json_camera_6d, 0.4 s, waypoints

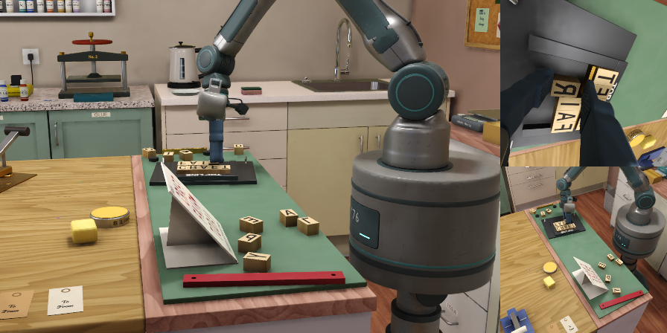R -85 -22 1603, 1 100 -10, 5 -10 -99, 44. Base. Camera 429, 0 -97 -24
{"arm": {"position": [-0.085, -0.022, 1.603], "rotation": [0.999, -0.007, 0.050, 0.049, -0.098, -0.994], "gripper": 0.044}, "base": [0.000, 0.000, 0.000]}

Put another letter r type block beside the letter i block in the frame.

{"arm": {"position": [-0.085, -0.018, 1.588], "rotation": [0.999, -0.007, 0.050, 0.049, -0.098, -0.994], "gripper": 0.044}, "base": [0.000, 0.000, 0.000]}
